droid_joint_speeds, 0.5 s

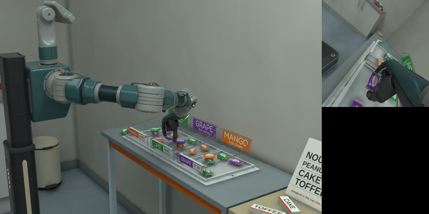R joints 88 56 -101 90 125 -60 -71, 519 -176 68, 0 1 -100, -2 100 1, 38, tips 15 10 124, 15 83 125, 6 44 66, -10 41 59, -22 41 53. Torso joints 657. Base. Camera -481 -1747 713, 50 82 -26, 85 -52 -1

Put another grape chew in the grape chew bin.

[-0.08, -0.02, 0.00, -0.03, -0.03, 0.06, -0.04, 0.75, 0.000, 0.000, 0.000, 0.000, 0.000, 0.000, 0.000, 0.000, 0.000, 0.000, 0.000, 0.000, 0.000, 0.000, 0.000, 0.001, 0.000, 0.000, 0.000]
